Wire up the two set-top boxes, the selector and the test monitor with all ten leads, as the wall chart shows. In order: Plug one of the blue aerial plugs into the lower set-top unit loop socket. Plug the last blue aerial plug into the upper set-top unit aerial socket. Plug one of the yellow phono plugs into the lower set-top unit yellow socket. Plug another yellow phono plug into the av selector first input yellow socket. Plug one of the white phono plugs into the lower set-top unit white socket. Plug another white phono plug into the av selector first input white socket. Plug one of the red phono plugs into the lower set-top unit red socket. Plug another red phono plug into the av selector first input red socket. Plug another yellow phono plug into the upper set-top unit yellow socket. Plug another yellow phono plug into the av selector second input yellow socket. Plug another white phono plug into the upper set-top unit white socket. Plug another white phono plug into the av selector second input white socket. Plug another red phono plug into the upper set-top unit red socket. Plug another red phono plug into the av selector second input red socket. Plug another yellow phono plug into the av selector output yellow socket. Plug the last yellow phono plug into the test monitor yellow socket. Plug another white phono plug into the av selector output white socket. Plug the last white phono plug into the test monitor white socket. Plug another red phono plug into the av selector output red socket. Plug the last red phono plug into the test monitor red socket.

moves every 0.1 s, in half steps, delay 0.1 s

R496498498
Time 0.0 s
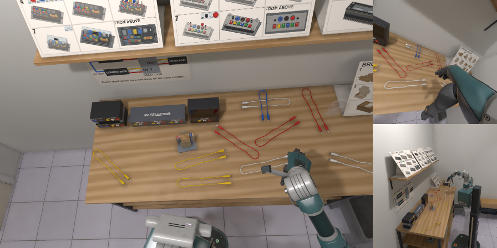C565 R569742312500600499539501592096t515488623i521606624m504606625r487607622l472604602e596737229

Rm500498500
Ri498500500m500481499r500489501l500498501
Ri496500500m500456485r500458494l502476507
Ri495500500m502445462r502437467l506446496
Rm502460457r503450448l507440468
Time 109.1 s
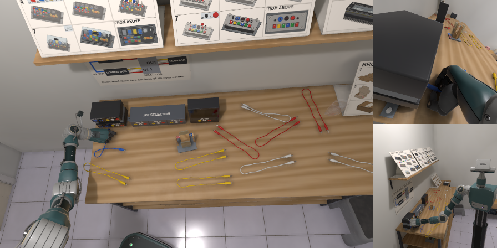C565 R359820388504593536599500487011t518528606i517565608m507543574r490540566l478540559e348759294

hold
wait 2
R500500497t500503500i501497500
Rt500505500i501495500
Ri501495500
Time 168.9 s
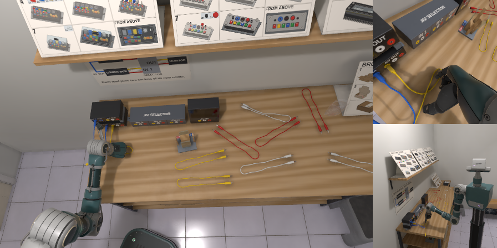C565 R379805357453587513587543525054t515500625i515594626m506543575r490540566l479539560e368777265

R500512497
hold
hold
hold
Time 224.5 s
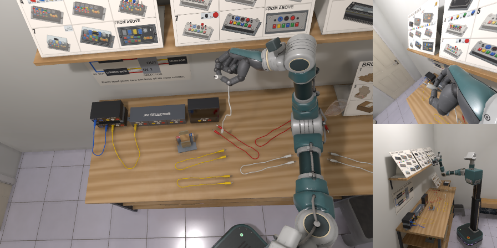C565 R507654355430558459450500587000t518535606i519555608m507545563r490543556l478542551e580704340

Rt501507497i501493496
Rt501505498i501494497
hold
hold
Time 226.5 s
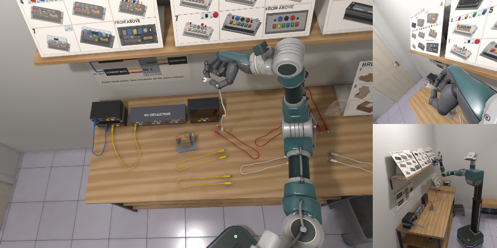C565 R496654353428558462453499588001t518535606i519556608m507545563r490543556l478542551e569703335

B524543482
B527547480
B530551478
B532555477
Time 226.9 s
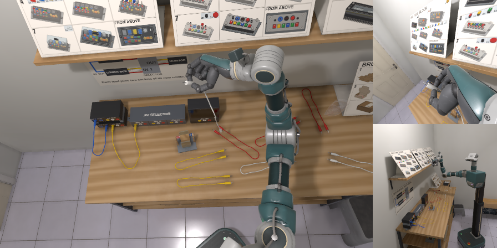C565 R482654351426558466458499591001t518535606i519556608m507545563r490543556l478542551e554703329

B533558476
B535560475
B536562474
B537563473
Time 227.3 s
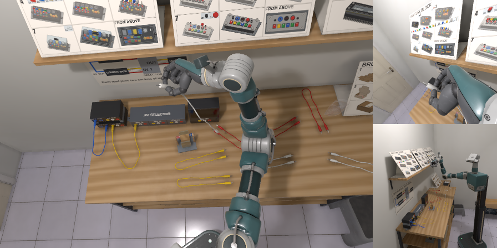C565 R463654350423558472465499594001t518535606i519556608m507545563r490543556l478542551e533703323

B538564472
B538564472
B538565473
B537564473
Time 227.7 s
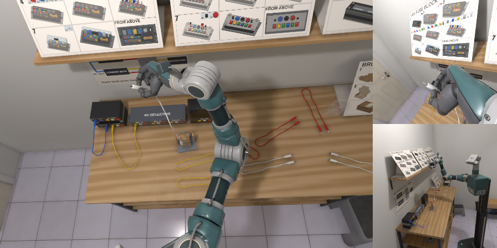C565 R443654350421558478472499596001t518535606i519556608m507545563r490543556l478542551e511704317

B537563473
B536561474
B535560475
B533557476
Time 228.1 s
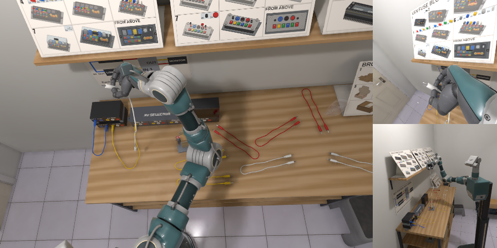C565 R424654352420558484480499598001t518534606i519556608m507545563r490543556l478542551e489704314

B531554477
B529550479
B526546481
B524542482
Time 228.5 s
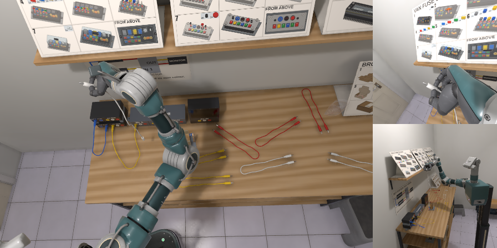C565 R408654355419558489486499599001t518534606i519556608m507545563r490543556l478542551e471704313

B521537484
B519532486
B515527489
B512522491
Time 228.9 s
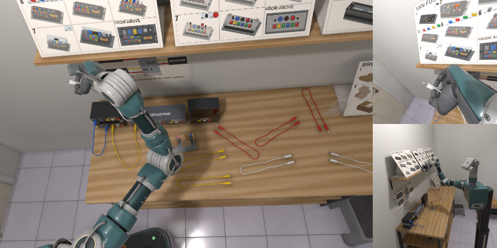C565 R398654357419558493490499600001t518535606i519556608m507545563r490543556l478542551e459704312

B509516494
B506510496
hold
hold
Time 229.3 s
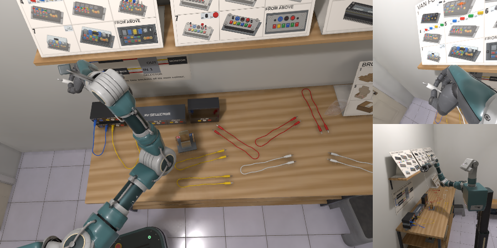C565 R395654358419558494492499600001t518535606i519556608m507545563r490543556l478542551e455704312

hold
hold
hold
hold
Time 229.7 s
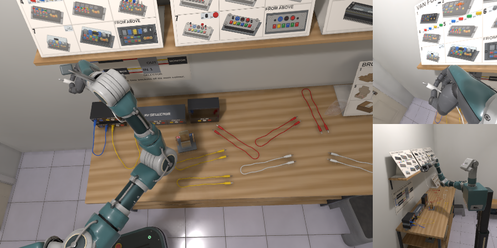C565 R395654358418558494492499600001t518534606i519556608m507545563r490543556l478542551e455703312

hold
hold
hold
R500500494
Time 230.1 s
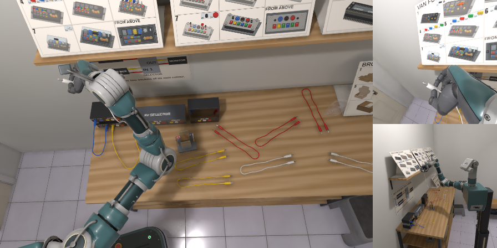C565 R395654358418558494492499600001t518535606i519556608m507545563r490543556l478542551e455703312

R512510484
R531520469
R556534452
R573546440t501506498i501493496
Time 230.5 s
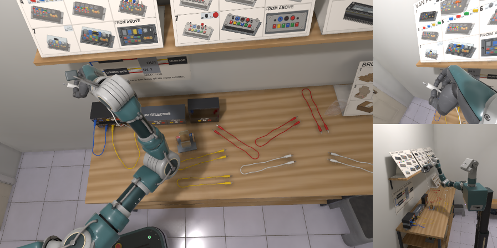C565 R401658353418558494492499600001t518534606i519556608m507545563r490543556l478542551e461708307

R579552435500500500500e574550412
R576550435t501508497i502492495e557550420
R574550433t501510496i502491494e535556431
R573552435497498500500t501511495i502490494e526560431
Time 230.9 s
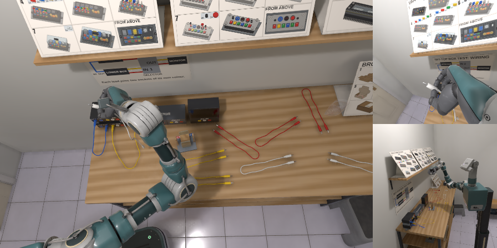C565 R418669339418557495493499600001t518535607i519555608m507545563r490543556l478542551e472720291

R571554439t502512494i502489492e522556429
R564558443497502497500t502513494i503488492e513554434
R526566469496510493500e500554452
R482570500493520490500
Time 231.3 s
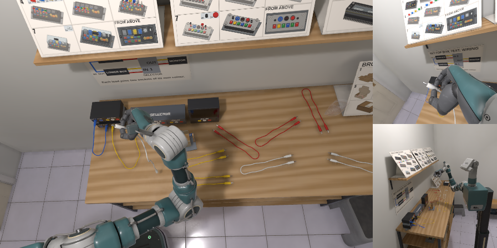C565 R430682329419559497497501600000t518535607i519555608m507545563r490543556l478542551e475731278

R443558529492522488500
R424544544492522488500t501508496i502491494
R419534551493522490500t501507496i502492495
R419532551493524490500t501509496i502491495
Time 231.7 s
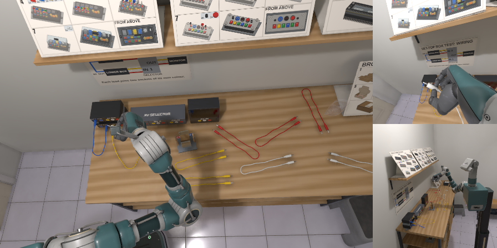C565 R417693338424565505512506599000t518535607i519555608m507545563r490543556l478542551e475732276

R419530551493524490500t501510495i502490494
R419530551495524491500t501512494i502488492
R424528547493522493500t502513494e505440539
R431528543495520494500e478468557
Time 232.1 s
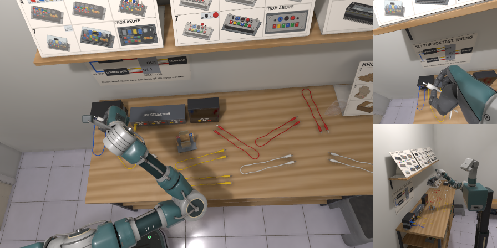C565 R401700349430570513528510595000t518535606i519555608m507545563r490543556l478542551e479717281

R433534542493522493500
R433558539489528491500
R439580531486532491500
R454600517485534489500
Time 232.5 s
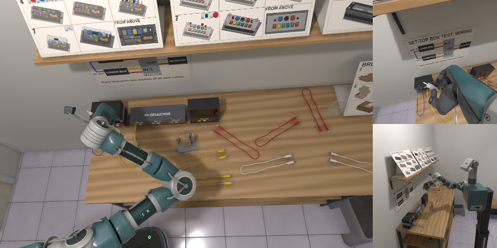C565 R388713358437575520546516587000t519535606i519555608m507545563r490543556l478542551e467721297

R468610507485536489500t501511495i502489493
R476618503484538491500t501512494i503488492
R476622503481538493500t501511495i501489493
R474624504479538495500t502512494i500488492
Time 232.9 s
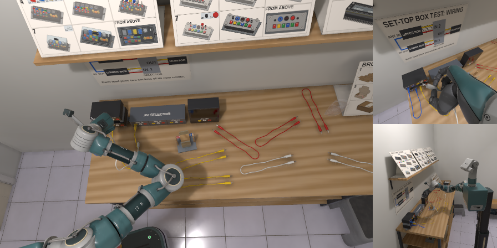C565 R382738360447581525568523569000t518535606i519556608m507545563r490543556l478542551e456732301

R474624504479536495500e449550503
R474624504480536496500t501511495i502489493e449548500
R477622504482536498500t502512494i503488492e449548497
R477618504482534500500t501512494e448548493
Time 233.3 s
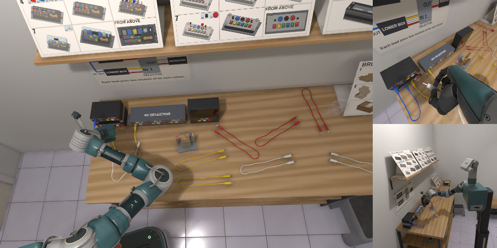C565 R378764362455586525584531545000t518535607i522555608m507545563r490543556l478542551e445743301

R479614503481532503500e449544492
R480608505484530503500e451538490
R484604506484528503500e454534490
R487598509487526504500e458528492
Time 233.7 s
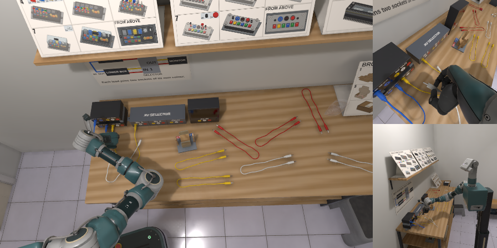C565 R374788364458588523590537520000t518535606i519556608m507545563r490543556l478542551e435751299

R492590510488524505500
R495574510491518505500
R497558508493514504500e469518490
R500542506497510503500
